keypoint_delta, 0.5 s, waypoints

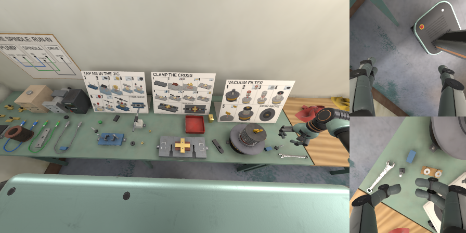R 643 634 250, -1 100 0, -67 0 74, 26, tips 0 -21 129, 12 22 130, -12 21 130. L -329 776 -1, 0 100 0, 75 0 -67, 126, tips 0 75 145, 12 -74 147, -12 -74 147. Base. Camera 1609, 0 84 54, 100 0 0

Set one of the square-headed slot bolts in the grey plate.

R515548487499499504505499497t500500500i500497500m500498500 L500500500 B500500500
